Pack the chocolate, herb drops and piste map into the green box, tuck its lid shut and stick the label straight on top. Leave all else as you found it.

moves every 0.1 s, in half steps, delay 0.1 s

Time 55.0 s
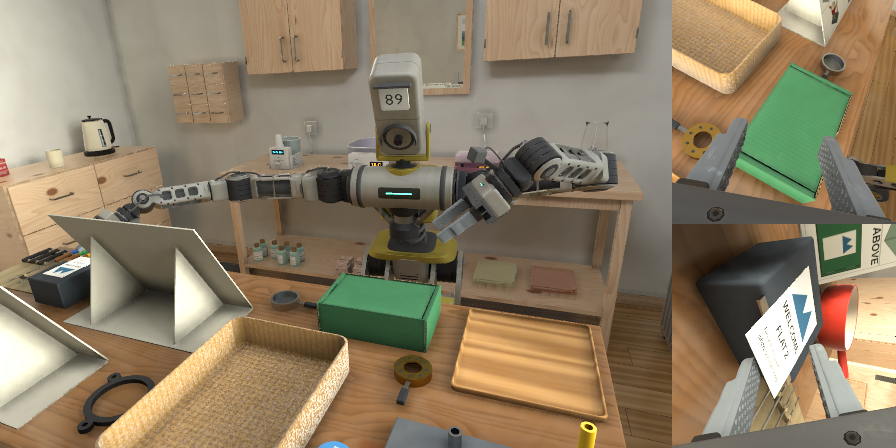C521 R317618534440549436480414453043e416592597 L544582452422562506508500600060e639568495

R500500500500500500460
R500500500500500500462
hold
hold
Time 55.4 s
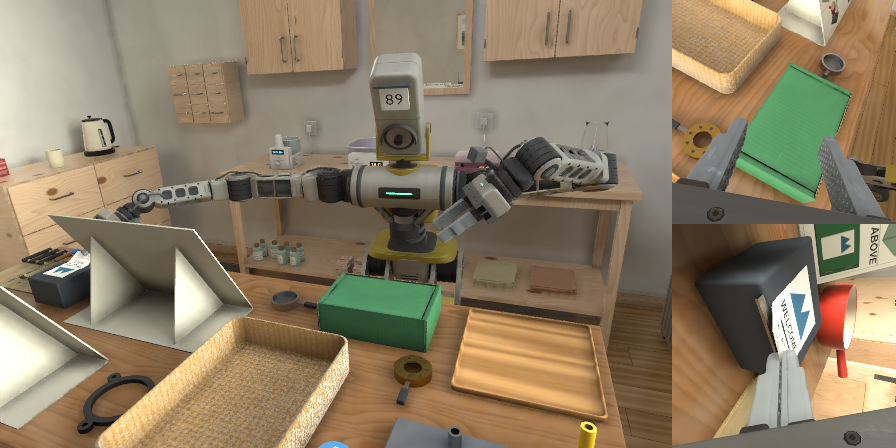C521 R317618534440549436480414454000e417592597 L544582452421562506508500600060e639568495

hold
hold
hold
R500486500
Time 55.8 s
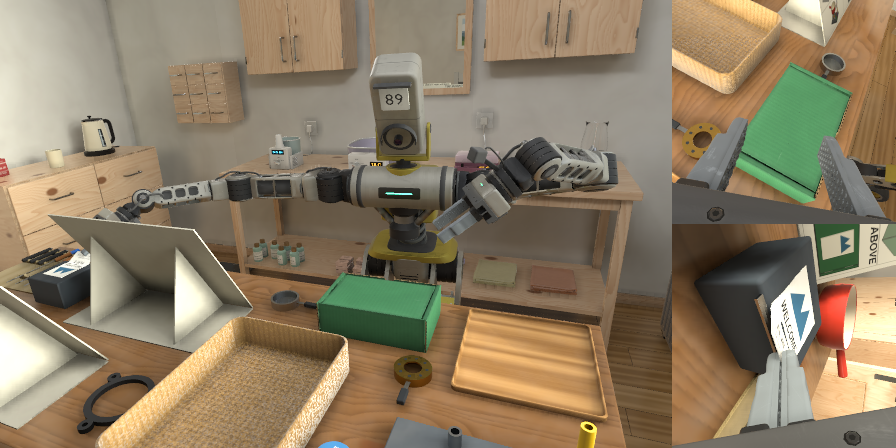C521 R317618534440548436480414454000e417592597 L544582452421562506508500600060e639568495

R501464503503498499500
R503434504506498496500
R506418505512500495500
R528416507512500495500
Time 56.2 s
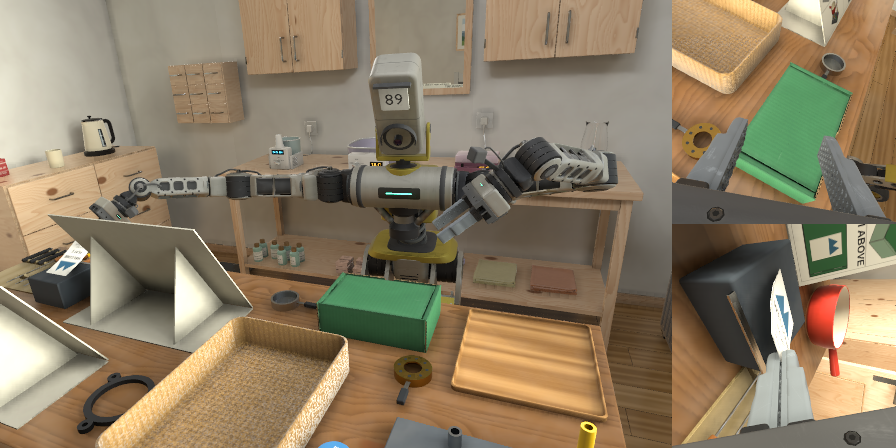C521 R318605535442553438478417449000e416589594 L544582452422562506508500600060e639568495

R551422514512500495500
R570444517509500496500
R585468514505500498500
R597484504
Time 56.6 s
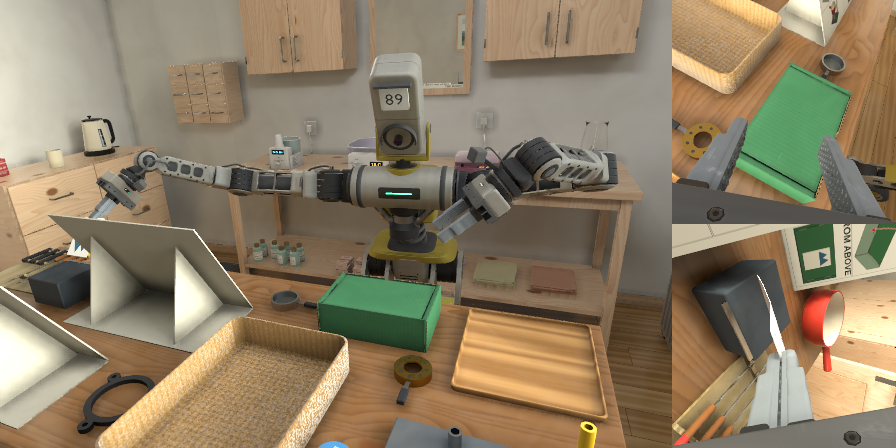C521 R332592538443559442476421444000e419590606 L544582452422562506508500600060e639568495

R606490489503498499500e521524560 Le502500501
R609496474
R607498464
R607502460
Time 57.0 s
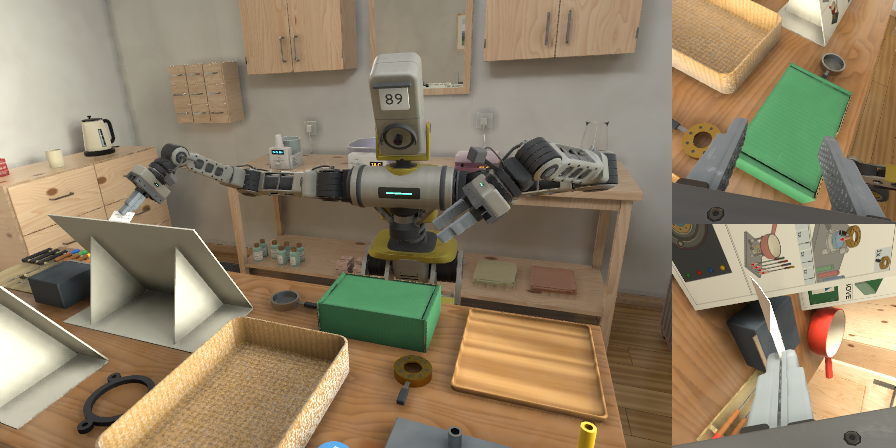C521 R355590534443559443476422443000e423594616 L544582452422562506508500600060e639568495

R606502457502498496500
R605504456
R606504455
R606502455
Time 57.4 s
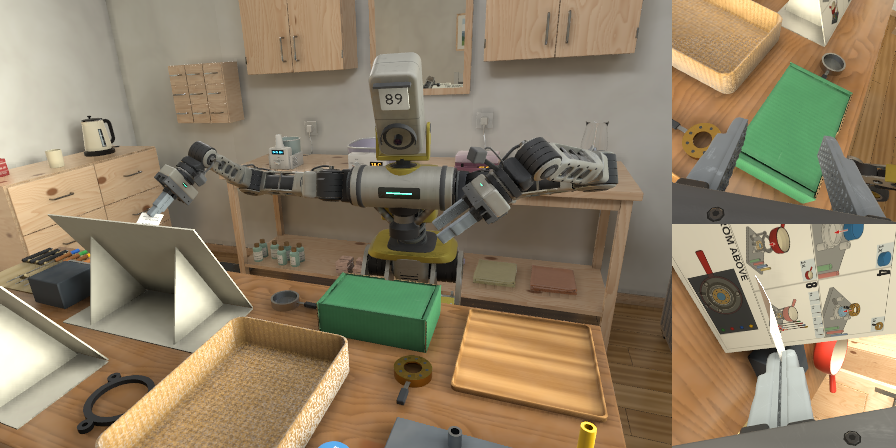C521 R378590525444560443475422442000e423593617 L544582452422562506508500600060e639568495

R604502454503498499500
R603500455
R602500457
R602500457501498498500
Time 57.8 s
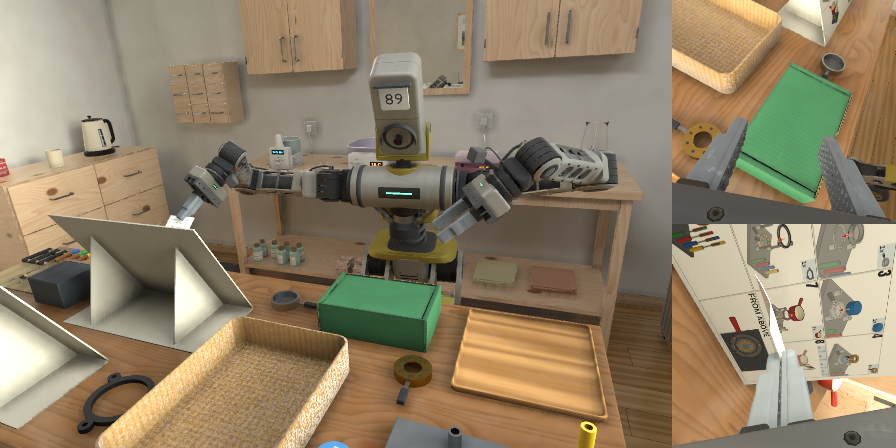C521 R401590515444561444476423441000e420590609 L544582452422562506508500600060e639568495

R603502455
R602502457501500498500e485474419 L501504494500504500500
R602500457e488464411 L503510486498508499500
R600498456503500499500e496460397 L503514481499508497500
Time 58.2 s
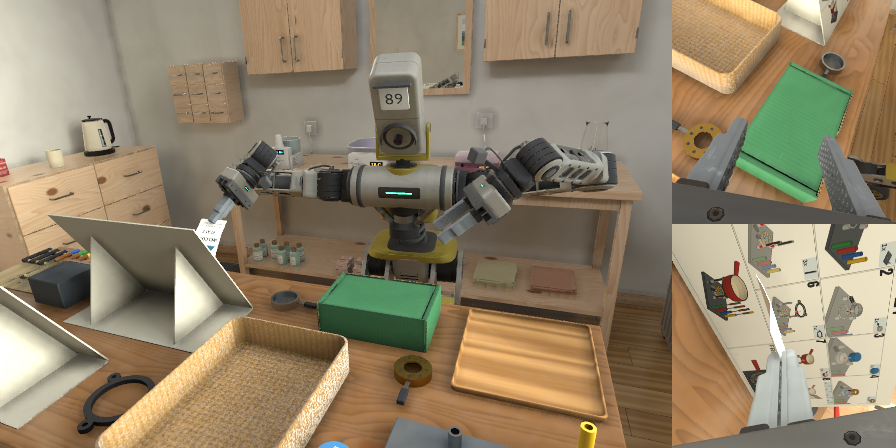C521 R424590506445561444475423441000e416584591 L545583451422562508511500599060e638568494

R602502457e504462390 L502512479501508498500
R602504457 L501512480499510497500
R602502457501498498500e529450394 L501514480499510497500
R603504455e542434403 L501512480499508497500
